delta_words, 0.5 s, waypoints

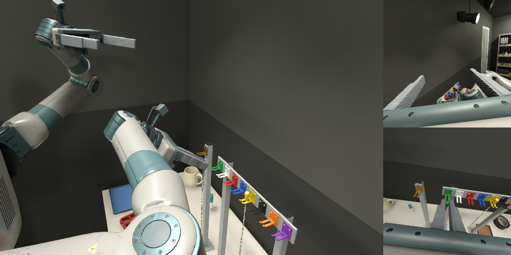R 34 382 618, 75 57 33, 40 0 -92, 10. L -204 55 689, 89 7 -45, -45 -5 -89, 128. Base. Camera 1659, 0 40 92, 100 -1 0

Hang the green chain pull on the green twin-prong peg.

R right 17 away 7 close 10 L right 0 tipaway 0 B500500500
